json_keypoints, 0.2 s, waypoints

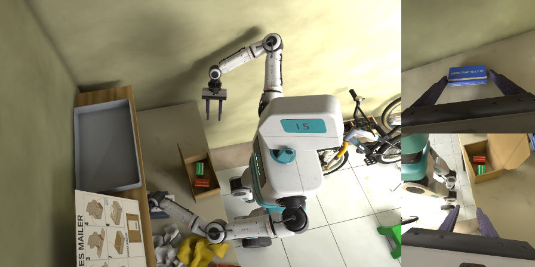R 282 -370 925, 2 50 -87, 98 -18 -8, 52. L 762 69 808, 69 -5 -72, -7 -100 0, 128. Base. Camera 439 420 2235, -5 -47 -88, -100 7 2
{"right": {"points": [279.8, -429.9, 1029.3, 247.1, -363.5, 928.3, 317.2, -376.7, 922.4]}, "left": {"points": [678.7, 74.7, 894.8, 756.5, -5.1, 808.4, 766.6, 142.5, 807.9]}, "base": [0.0, 0.0, 0.000]}

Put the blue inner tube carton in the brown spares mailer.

{"right": {"points": [279.8, -429.9, 1029.3, 247.2, -363.5, 928.3, 317.2, -376.6, 922.4]}, "left": {"points": [680.0, 74.7, 895.7, 757.9, -5.1, 809.4, 768.0, 142.5, 808.8]}}
